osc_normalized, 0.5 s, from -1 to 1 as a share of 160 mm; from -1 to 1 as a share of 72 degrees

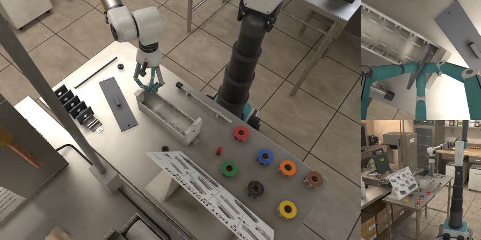R 394 -237 147, 8 -2 -100, -22 -98 0, 2, tips 0 -10 199, 4 3 199, -6 3 198. Base. Camera 871 145 998, -43 -23 -88, -49 87 1

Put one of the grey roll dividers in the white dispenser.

[0.001, 0.000, -0.050, 0.002, 0.001, 0.006, 1.00, 0.000, 0.000, 0.000, 0.000, 0.000, 0.000, 0.000, 0.000, 0.000, 0.000, 0.000, 0.000]
